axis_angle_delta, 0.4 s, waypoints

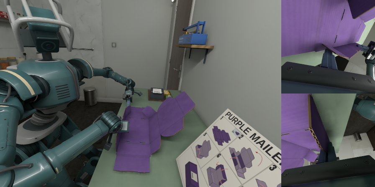R 396 -46 55, -4 72 -69, -100 -9 -4, 3. L 381 213 33, 7 -71 -70, 7 -70 71, 0. Base. Camera 549 -581 469, -10 93 -36, 99 12 5

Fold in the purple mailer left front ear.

right position: -0.1 0.0 -0.1; rotation: -0.17 0.43 0.89 0.4; gripper: 0.0
left position: 4.2 -5.1 0.2; rotation: -0.05 0.10 0.99 0.6
base: 0.0 0.0 0.0
